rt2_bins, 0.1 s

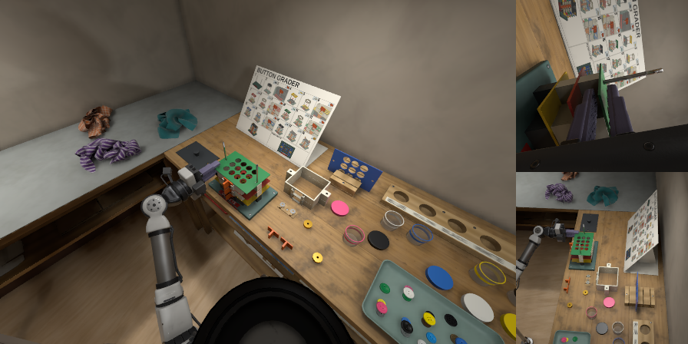R 694 234 107, 84 -55 0, 0 0 100, 15. Base. Head 10 47. Camera 248 13 593, 67 11 -73, 17 -99 0

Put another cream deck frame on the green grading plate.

0 124 130 128 128 128 128 221 128 128 128 128 128
